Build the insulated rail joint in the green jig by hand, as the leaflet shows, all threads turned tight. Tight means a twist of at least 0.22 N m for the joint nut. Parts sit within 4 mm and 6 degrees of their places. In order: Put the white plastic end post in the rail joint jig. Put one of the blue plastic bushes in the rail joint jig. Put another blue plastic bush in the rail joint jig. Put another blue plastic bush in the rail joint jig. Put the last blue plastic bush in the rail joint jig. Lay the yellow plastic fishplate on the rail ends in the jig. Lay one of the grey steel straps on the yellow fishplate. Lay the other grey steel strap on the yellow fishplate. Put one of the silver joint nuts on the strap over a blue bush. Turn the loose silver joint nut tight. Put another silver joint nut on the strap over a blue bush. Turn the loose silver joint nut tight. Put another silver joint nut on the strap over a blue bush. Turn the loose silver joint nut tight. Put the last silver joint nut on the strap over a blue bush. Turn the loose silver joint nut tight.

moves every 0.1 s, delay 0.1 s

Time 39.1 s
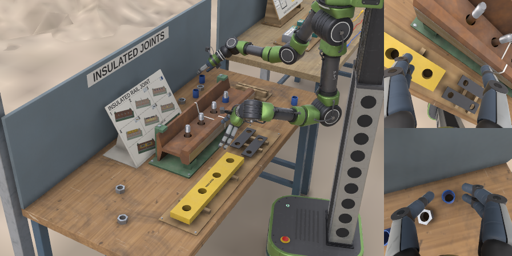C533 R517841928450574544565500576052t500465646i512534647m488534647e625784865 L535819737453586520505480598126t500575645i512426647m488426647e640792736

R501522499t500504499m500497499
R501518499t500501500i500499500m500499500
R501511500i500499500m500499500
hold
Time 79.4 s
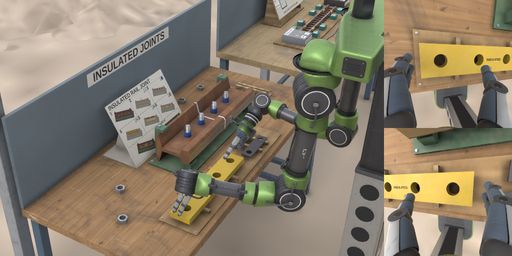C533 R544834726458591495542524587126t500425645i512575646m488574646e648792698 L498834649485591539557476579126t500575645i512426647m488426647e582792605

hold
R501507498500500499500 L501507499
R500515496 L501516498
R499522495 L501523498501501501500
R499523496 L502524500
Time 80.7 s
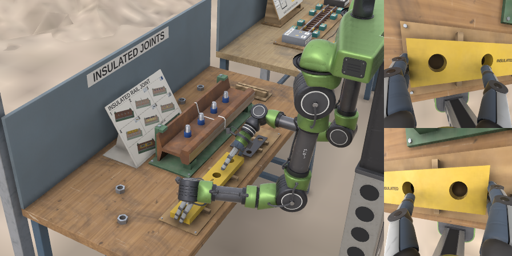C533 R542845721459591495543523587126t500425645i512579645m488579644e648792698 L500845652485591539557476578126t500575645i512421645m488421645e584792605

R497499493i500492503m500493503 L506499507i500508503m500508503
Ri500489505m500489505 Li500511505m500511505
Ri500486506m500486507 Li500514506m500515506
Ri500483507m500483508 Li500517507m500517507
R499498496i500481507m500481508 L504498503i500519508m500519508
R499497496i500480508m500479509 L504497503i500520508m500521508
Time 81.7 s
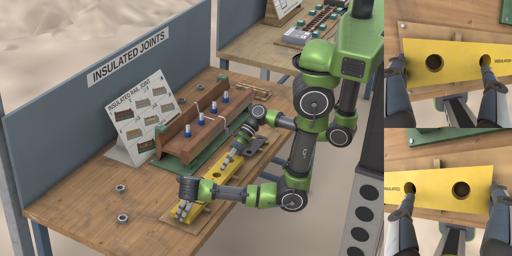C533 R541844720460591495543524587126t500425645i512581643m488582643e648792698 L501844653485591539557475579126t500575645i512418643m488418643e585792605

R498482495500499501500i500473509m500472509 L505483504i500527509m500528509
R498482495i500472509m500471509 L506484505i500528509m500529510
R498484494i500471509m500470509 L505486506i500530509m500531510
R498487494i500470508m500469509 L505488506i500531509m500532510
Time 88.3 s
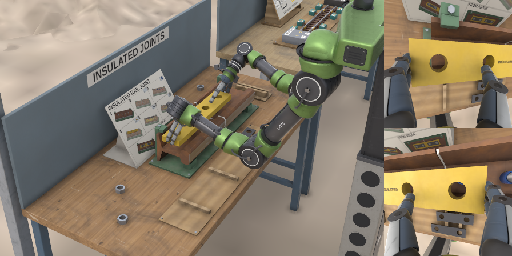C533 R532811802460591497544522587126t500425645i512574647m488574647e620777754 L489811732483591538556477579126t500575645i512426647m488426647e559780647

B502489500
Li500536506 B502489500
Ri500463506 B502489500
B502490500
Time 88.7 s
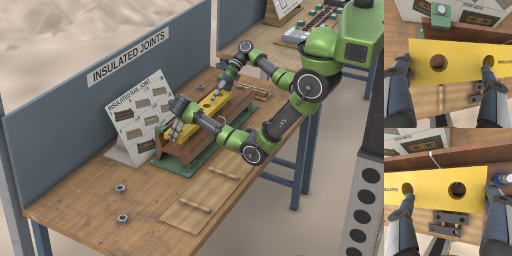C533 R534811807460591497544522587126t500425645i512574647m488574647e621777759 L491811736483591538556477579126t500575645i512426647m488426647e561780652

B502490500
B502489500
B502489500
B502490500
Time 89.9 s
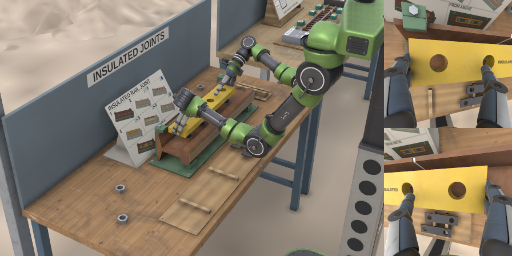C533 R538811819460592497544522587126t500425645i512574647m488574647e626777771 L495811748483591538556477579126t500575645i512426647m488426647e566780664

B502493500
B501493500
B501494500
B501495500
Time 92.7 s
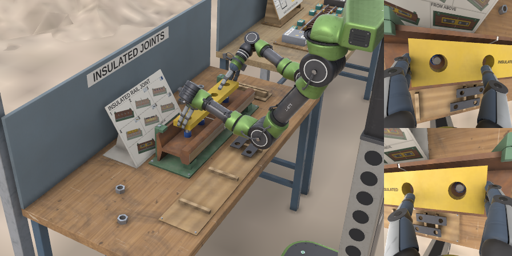C533 R543811832460591497544523587126t500425645i512574647m488574647e631777785 L500811761483591538556477579126t500575645i512426646m488426646e570780677

hold
hold
R495500490 L508498511m500541507
R495504491 L508501511
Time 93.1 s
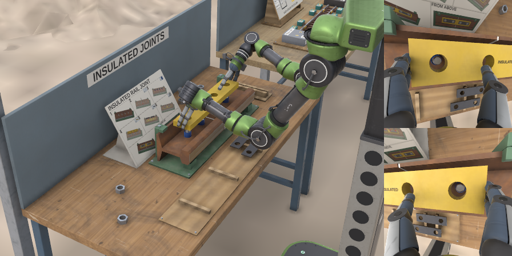C533 R543811832460591497544523587126t500425645i512574647m488574647e631777785 L500811761483591538556477579126t500575645i512426646m488426646e570780677

R495508490m500460507 L508505511
R495508490 L508506510
R495510489 L509508509
R495510489 L509509509
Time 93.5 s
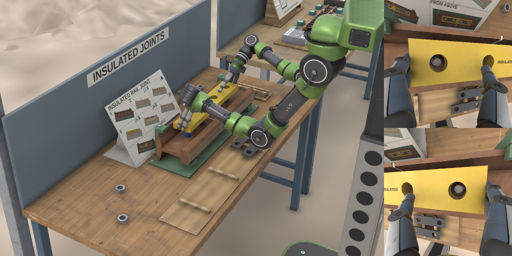C533 R543815832460591497544523587126t500425645i512574647m488574647e631777785 L500815762483591538556477579126t500575645i512426646m488426646e571780677

R495510488498498502500 L508508509
R495508488 L508506509
L508501508
hold
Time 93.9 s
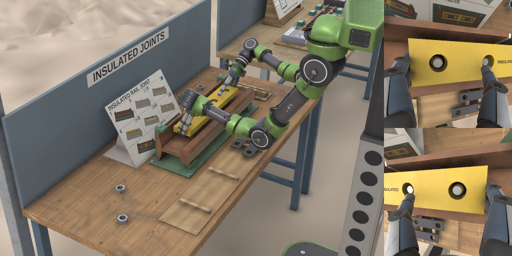C533 R543820833459591496544523587126t500425645i512574647m488574646e631777785 L500820762483591538556477579126t500575645i512426646m488426646e571781677

hold
hold
R495498487 L507496508501502500500
R495500486 L507498508
R495502486 L506500508
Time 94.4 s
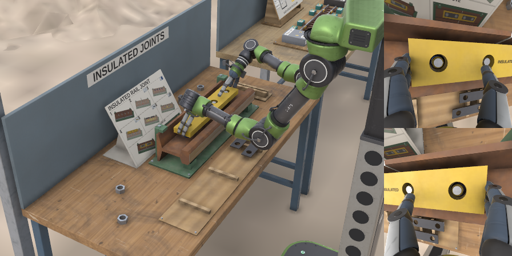C533 R543820832459591496544523587126t500425645i512574647m488574646e631777785 L500821762483591538556478579126t500575645i512426646m488426646e571781677

R495502487 L507500508m500542507
R495502487 L507500508
R495502488m500459506 L508499508
hold
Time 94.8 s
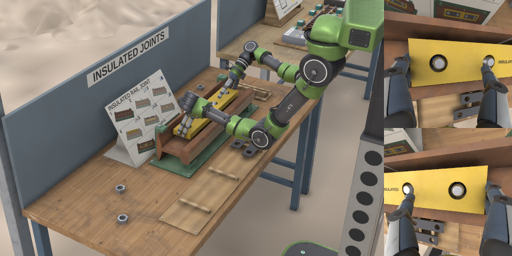C533 R543823832459591496544523587126t500425645i512574647m488574646e631777784 L500823762483591537557478579126t500575645i512426646m488426646e571781677

R495498488 L508496509
hold
hold
hold
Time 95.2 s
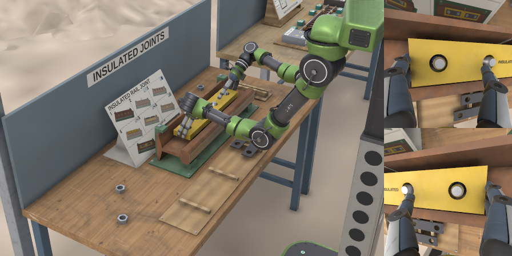C533 R543824832459591496544523587126t500425645i512574647m488574646e631777784 L500824762483591537556478580126t500575645i512426646m488426646e571781677

R495499488 L507496509
R495502488 L507499509
R495504488 L507502509
R495505488 L508502509
R495505488 L508502509
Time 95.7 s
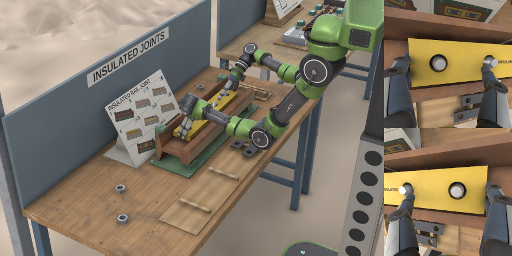C533 R543825832459591496544523587126t500425645i512574647m488574647e631777784 L500825762483591537557478579126t500575645i512426646m488426646e571781677

R495504489 L508501509
R497501491 L506499507
R498498493 L504496504i500536507
R501496496i500467506 L502494500i500535507
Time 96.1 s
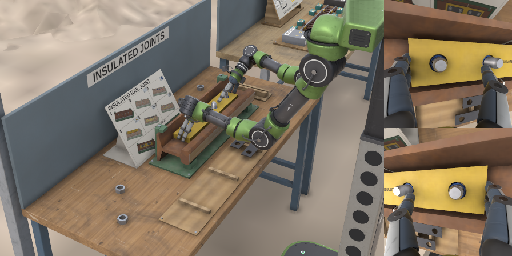C533 R543828832459591496544523587126t500425645i512573647m488574647e631777785 L500828762483591537557478579126t500575645i512426647m488426647e571781677

R502495499i500468506m500461506 L501493497
R503495502i500471506 L500492496i500530505m500537505
R503494503m500467505 L499491495i500526504m500533504
R503493502i500479504m500472504 L499491497i500521503m500528503
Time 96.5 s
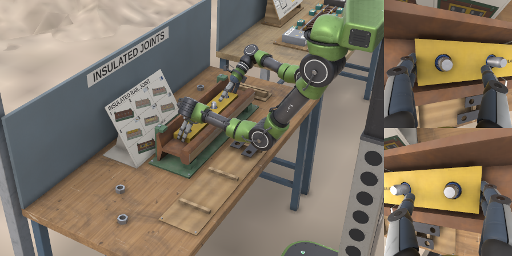C533 R544828834459591495543524587123t500425645i512565650m488565650e631777786 L499828759484591538557477579122t500575645i512436650m488436650e571781676

R502493500i500484502m500477503 L500491498501501500500i500516502m500522502
Ri500489501m500482502 Li500511501m500517501
Ri500494500m500487501 Li500506501m500512501
Ri500498500m500491501 Li500502500m500508501
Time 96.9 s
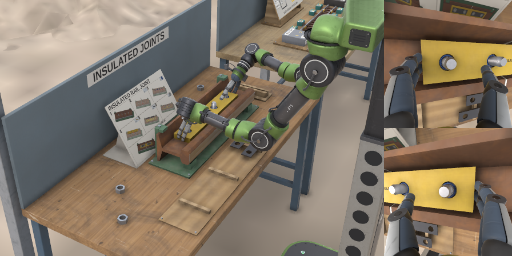C533 R545827836459591495543525587116t500425645i512557651m488557652e631776787 L498827758484591538557477579115t500575645i512443652m488444652e570781675

Ri500501500m500494501 Li500499500m500505501
R499496496i500504499m500497500 Li500496499m500502500
R499495497t500505500i500507497m500505498 L501495501i500494499m500499500
R500485498t500512500i500510496m500510496 L501486500i500493498m500497499
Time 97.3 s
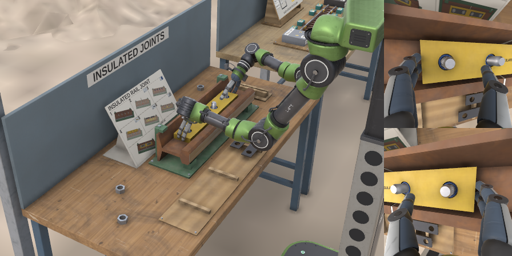C533 R545827836458591494542525587119t500425645i512561651m488560651e631776787 L498826758484591539557477578118t500575645i512440651m488441651e570781676

R500473499t500512500i500509497m500510497 L500477497i500490497m500496499
R498458500502500501500t500511499m500508497 L496471486500498500500i500491497m500494498
R495448499506499504500t500511499i500503499 L491471473500495500500i500493497m500490497
R488442495514495508500t500512500 L487478457501491501500m500490497
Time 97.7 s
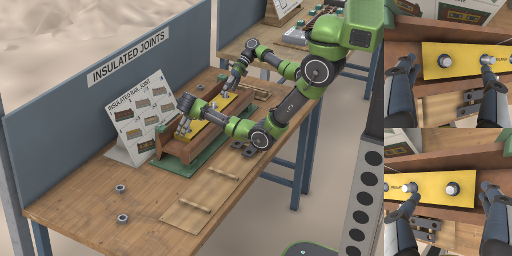C533 R545819836458591495542525587115t500438646i512571647m488570648e631776787 L498820757484591539557476579125t500575645i512430648m488436650e570781675

R482444490523490512500t500513501 L485487446501489501500i500498499
R477452485530484515500t500513500m500501500 L486496438501488501500
R476463481533481517500t500512500 L488499437500487502500
R476473478534478517500t500500499i500498501m500498501 L491501436500487502500
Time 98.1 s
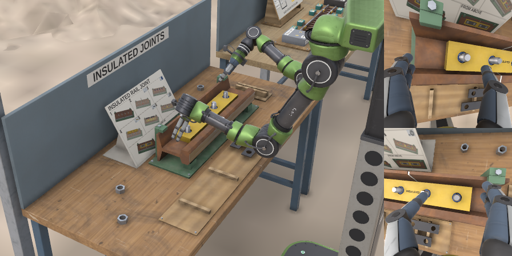C533 R538799834446583511530507595102t500453646i512572647m488572646e631778783 L493814740478590538547476585126t500575645i512426646m488427647e574784667

R477479476534477516500t500502500i500493501m500493501 L494502437500487502500
R479483473534476515500t500504500i500497500m500497500 L498503437500487502500
R481485469533476514500i500490499m500491499 L501504437500486502500
R483487466533475513500t500505500i500490499m500490499 L504505437500486502500
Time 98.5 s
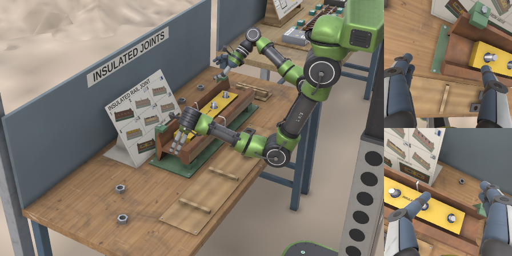C533 R529790826426562525505469595092t500458645i512567647m488568647e632781775 L490815717470589534533477591126t500575645i512426646m488427647e582788659

R485490463533474512500t500502500i500489499m500489499 L507506438500486501500
R488493460533473511500i500488500m500488500 L509509444500487501500
R491495458533472510500i500488500m500488500 L510511452500488501500
R495498456533472509500i500487500m500487500 L509513465499491502500
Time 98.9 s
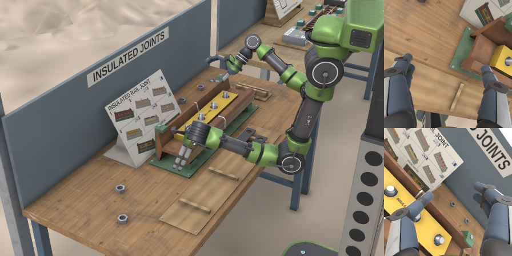C533 R523786813411540520485432572075t500462645i512554646m488555646e635785768 L491817694464589529518476596126t500575645i512426646m488427647e593791653

R497501455533471508500i500488500m500488500 L507513477499494501500
R501505453532471507500t500501500i500499500m500499500 L504510489
R504508452532470505500t500505499i500499500m500499500
R507512453532470504500t500501500i500496500m500496500 L501501499
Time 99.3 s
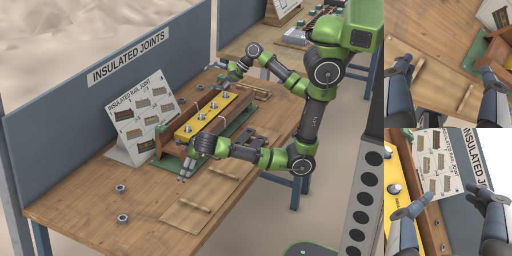C533 R521786796404526499475408531062t500463645i512541647m488542646e639787761 L494822684460588525510477597126t500575645i512426646m488427647e599792651

R510515454532470504500t500499500
R514519455531469503500i500495500m500495500
R517521456531469502500t500500501i500499500m500499500
R520524459531469501500t500504500i500498500m500498500
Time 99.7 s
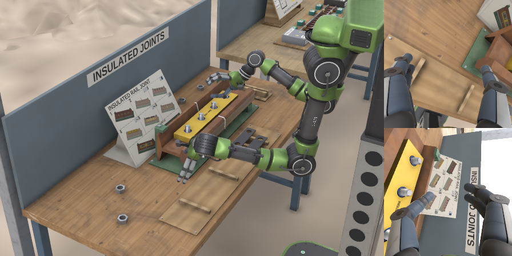C533 R524791779407527474476404483058t500463645i512538647m488539647e645790756 L494823684460588525509477597126t500575645i512426646m488427647e599792651

R523526462531469500500t500499500m500497500
R525528465530468499500
R528530469530468498500t500498500
R530532473530468497500
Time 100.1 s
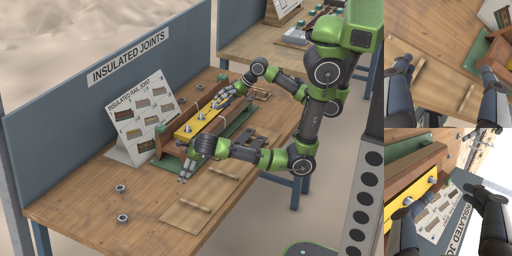C533 R532801764422542453492419442056t500464645i512536647m488537647e651791751 L494822684460588525509477597126t500575645i512426646m488427647e599792651

R532532478530468497500
R533533482530468496500
R534533487530468495500
R535532492530468494500
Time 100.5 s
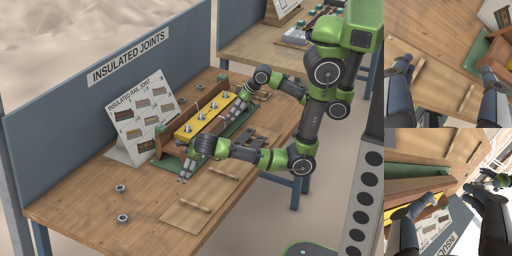C533 R543813755445564446518446418056t500463645i512536647m488536647e657792748 L494822684460588525509477597126t500575645i512426646m488427647e599792651

R535531496530468493500
R535529501529468493500
R535528505529469492500
R534525509529469492500
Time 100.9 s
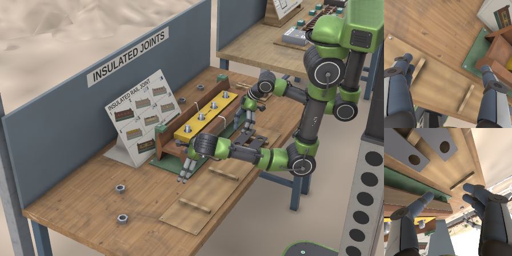C533 R556825753471586458549475416056t500463645i512536647m488536647e664792746 L494822684460588525509477597126t500575645i512426646m488427647e599792651

R532524512529469491500
R529522514528471491500
R525521514525474492500
R517521511517482494500
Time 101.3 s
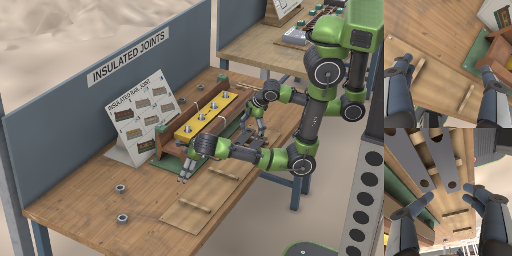C533 R568835758493599484576495436056t500463645i512536647m488536647e670792745 L494822684460588525509477597126t500575645i512426646m488427647e599792651

R510520506509490497500
R504514503
R502507501501499500500
hold
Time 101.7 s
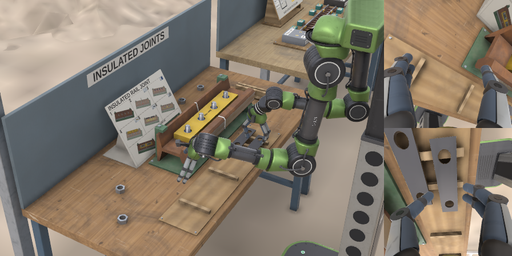C533 R572842761499600500586500449056t500463645i512536647m488536647e674792745 L494822684460588525509477597126t500575645i512426646m488427647e599792651

hold
hold
L501499500
hold
L501498501
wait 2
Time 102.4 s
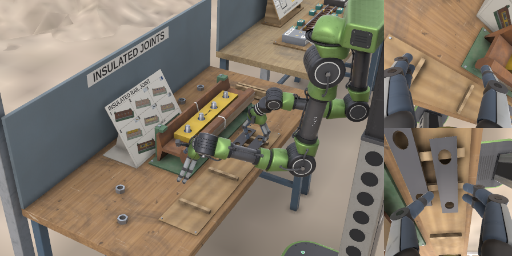C533 R572842761499600500586500449056t500463645i512536647m488536647e674792745 L494822684460588525509477597126t500575645i512426646m488427647e599792651

hold
R502509501t500501500
R502519503501501499500i500499500m500499500
R502525503
R501523502
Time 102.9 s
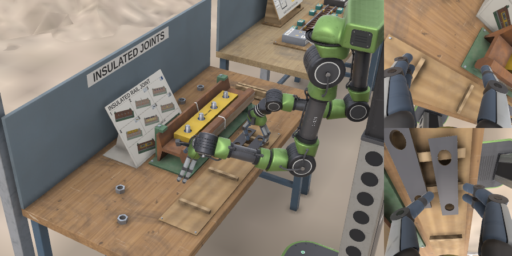C533 R572845762500600500586500449055t500464645i512536647m488536647e674792745 L494822684460588525509477597126t500575645i512426646m488427647e599792651

R501515500
hold
Rt500505500i500495500m500495500
Rt500505500
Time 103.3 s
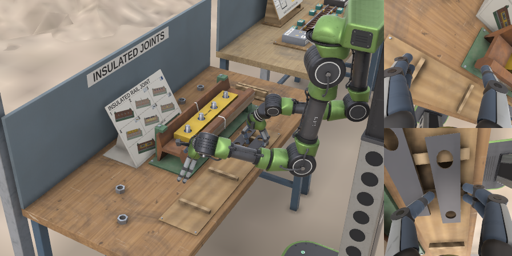C533 R572850762500600501586500448054t500464645i512536647m488536646e673792745 L494822684460588525510477597126t500575645i512426646m488427647e599792651

Ri500495500
Ri500495500
Rt500505500i500499500
Rm500500501
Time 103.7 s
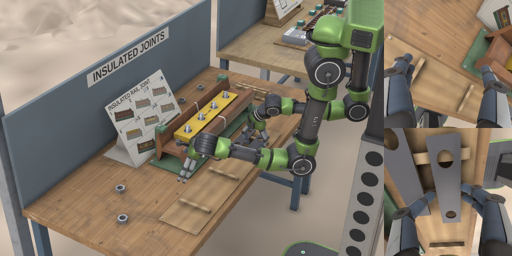C533 R572850762500600501586501448051t500466645i512532647m488536646e673792745 L494822684460588525509477597126t500575645i512426646m488427647e599792651

Ri500501500
Rt500505500
hold
Rt500503499i500496499m500497500
Rt500511497i500490498m500491499
Rt500518495i500485496m500485498
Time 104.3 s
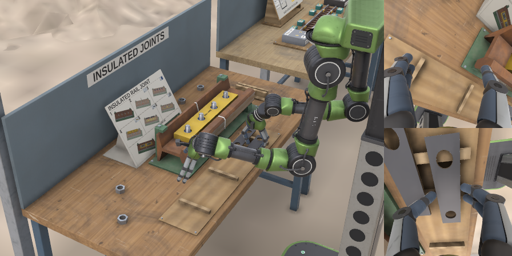C533 R572850762500600501586501449049t500469645i512531647m488537646e673792745 L494822684460588525509477597126t500575645i512426646m488427647e599792651

Rt500514497i500489498m500487499
R502505500500500500500t500509499m500495501
Rt500503500i500492499m500501501
Rt500502500i500493499m500502501
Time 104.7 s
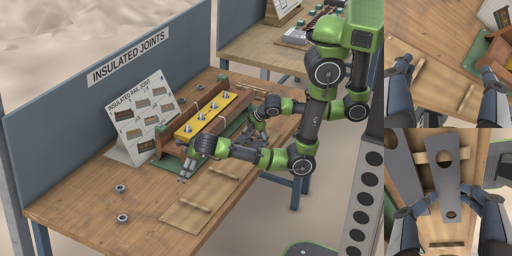C533 R572850762500600500586500449041t500472644i512530646m488531645e673792745 L494822684460588525509477597126t500575645i512426646m488427647e599792651

hold
hold
R503495500
R502482500
R498466500i500495499m500498500
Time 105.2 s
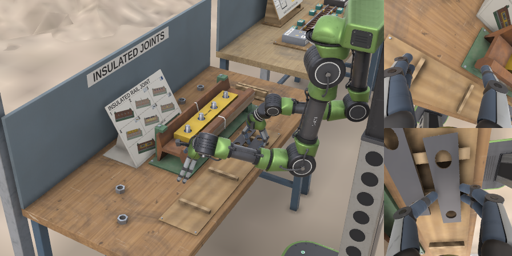C533 R572849762500600500586500448041t500472644i512528646m488532646e673792745 L494822684460588525509477597126t500575645i512426646m488427647e599792651

R491453500t500504500i500497500m500496500 L501499500
R481448501t500504500i500497500m500495500
R469450502t500502501i500497501
R461458504t500502502i500497501m500496501
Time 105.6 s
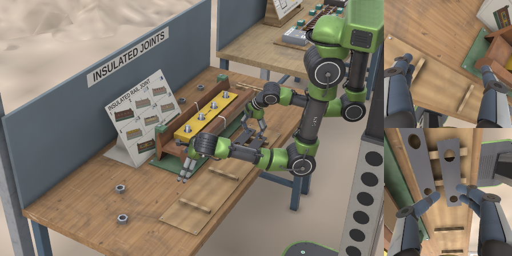C533 R568833762500600500586500448032t500477644i512523646m488528646e670792746 L494822684460588525509477597126t500575645i512426646m488427647e599792651

R470474504t500502501i500497501m500496501
R486488502t500504500i500496500m500496500
Rt500505500i500495500m500495500
Rt500505500i500495500m500495500
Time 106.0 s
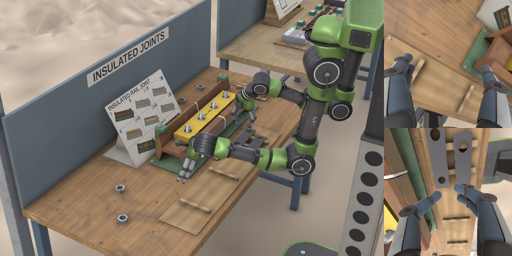C533 R558825764500600500586500448025t500480645i512519646m488524647e656792747 L493822684460588525509477597126t500575645i512426646m488427647e599792651

Rt500504500i500495500m500495500
Rt500505500i500495500m500495500
Rt500505500i500495500m500495500
Rt500505500i500495500m500495500
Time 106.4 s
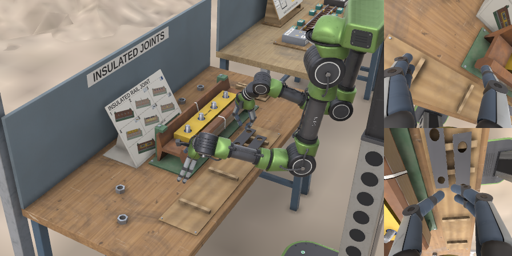C533 R559825763500600500586500448013t500485645i512513647m488518647e657792747 L494822684460588525509477597126t500575645i512426646m488427647e599792651

R501499500t500505500i500495500m500495500
Rt500505500i500495500m500495500
Rt500505500i500495500m500495500
R505501501t500491500i500509500m500504500
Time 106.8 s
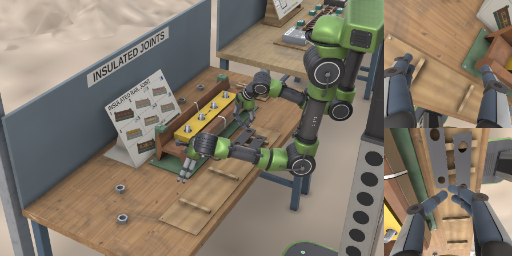C533 R558825763500600500586500448002t500491645i512507647m488513647e657792747 L493822684460588525509477597126t500575645i512426646m488427647e599792651

R513505504500499500500t500481500i500519500m500514500
R523512507t500474500i500526500m500522500
R534519509500498500500t500479500i500522500m500520500
R539526509
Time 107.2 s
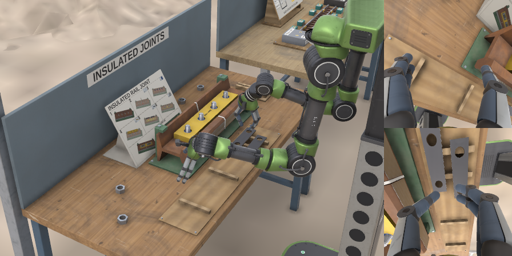C533 R563827765500600500586500449038t500471646i512526647m488527647e660792746 L493822684460588525509477597126t500575645i512426646m488427647e599792651

R536532508500498500500
R527534506
R515530503
R506523501
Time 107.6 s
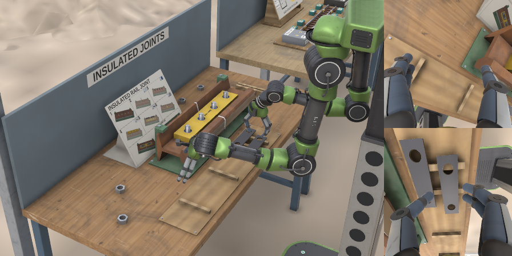C533 R575838768500600500587500451056t500463646i512536647m488536647e674792745 L494822684460588525509477597126t500575645i512426646m488427647e599792651

hold
R501505500
hold
hold
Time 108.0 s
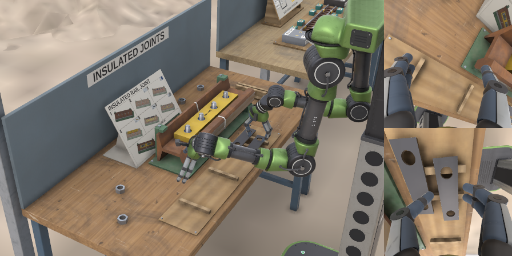C533 R575843768500600500587500451056t500463646i512536647m488536647e676792744 L493822684460588525509477597126t500575645i512426646m488427647e599792651

hold
R501508500t500501500i500499500m500499500
R500517500
R501522500
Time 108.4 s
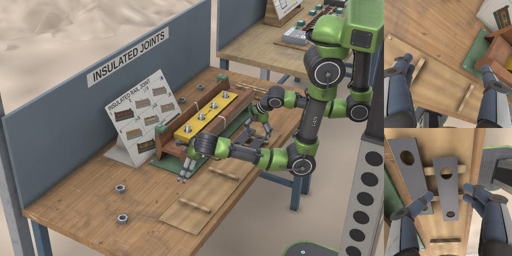C533 R575845768500600500587500451056t500463646i512536647m488536647e676792744 L494822684460588525509477597126t500575645i512426646m488427647e599792651

R501521500499500501500
R501514500
hold
hold
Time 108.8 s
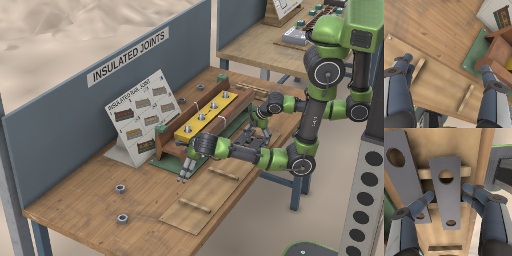C533 R575851768500600499587500451055t500464646i512535647m488536647e676792744 L493822684460588525509477597126t500575645i512426646m488427647e599792651

Rt500504500i500496500m500496500
Rt500505500i500495500m500495500
Rt500505500i500495500m500495500
Rt500505500i500495500m500495500
Rt500501500i500498500m500495500
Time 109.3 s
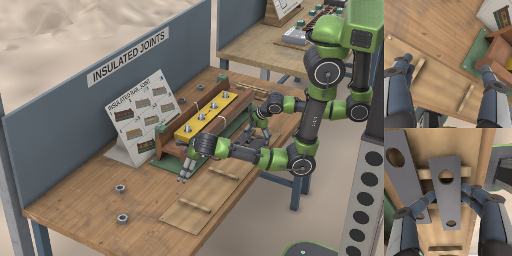C533 R575852768500600499587500451046t500468646i512531647m488531647e676792744 L493822684460588525509477597126t500575645i512426646m488427647e599792651

Rt500511497i500492498m500492498
Rt500522492i500483495m500483495
Rt500531487i500476492m500476492
Rt500529489
Rt500529489i500476493m500476493
Rm500476492
